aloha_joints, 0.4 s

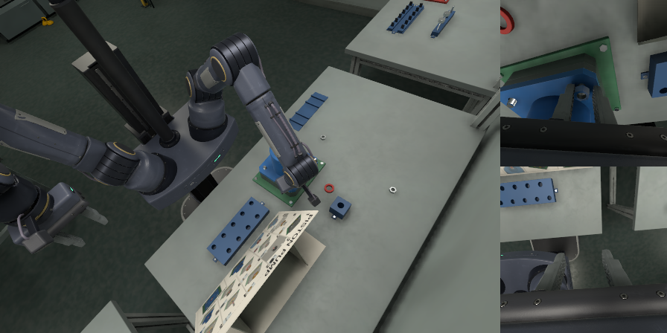R joints 2 -12 2 97 -20 95 -1, 301 -319 1203, 0 0 -100, 0 -100 0, 50. L joints -23 56 -19 83 -8 66 -6, 471 138 877, -31 14 -94, -38 -93 -1, 25. Torso joints 539. Base. Camera 733 -144 1649, -46 28 -84, 74 65 -19
[-0.393, 0.984, -0.338, 1.443, -0.146, 1.156, -0.102, 0.22, 0.028, -0.214, 0.036, 1.700, -0.343, 1.650, -0.022, 0.46, 0.539, 0.000, 0.000, 0.000]

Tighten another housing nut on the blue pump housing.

[-0.373, 0.968, -0.340, 1.459, -0.154, 1.143, -0.125, 0.22, 0.028, -0.215, 0.037, 1.701, -0.343, 1.651, -0.021, 0.46, 0.539, 0.000, 0.000, -0.001]
